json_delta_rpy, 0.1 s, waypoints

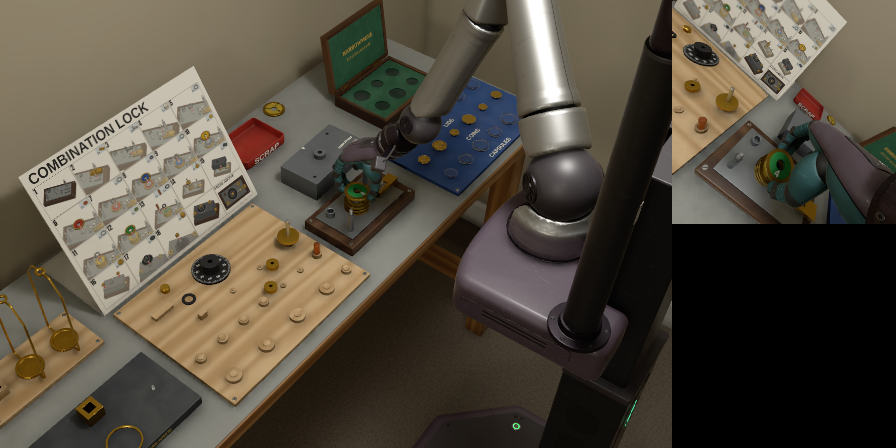R 485 -72 71, 1 2 -100, 100 9 1, 45, tips 15 16 124, 24 76 125, 6 75 125, -10 43 56, -22 42 51. Base. Camera -231 985 1272, 41 -57 -71, -81 -59 0

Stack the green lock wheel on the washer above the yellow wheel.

{"arm": {"position": {"x": 0.5, "y": -0.1, "z": -8.3}, "grip": 0.32, "thumb": {"thumb_x": 1.5, "thumb_y": 17.8, "thumb_z": -2.9}, "index": {"index_x": -1.1, "index_y": -10.3, "index_z": -1.8}, "middle": {"middle_x": 0.0, "middle_y": -9.5, "middle_z": -2.8}, "ring": {"ring_x": -0.1, "ring_y": 0.2, "ring_z": 0.0}, "little": {"little_x": 0.3, "little_y": 0.1, "little_z": 0.0}}, "base": {"forward": 0.0, "left": -0.1, "turn_left": 0.0}}
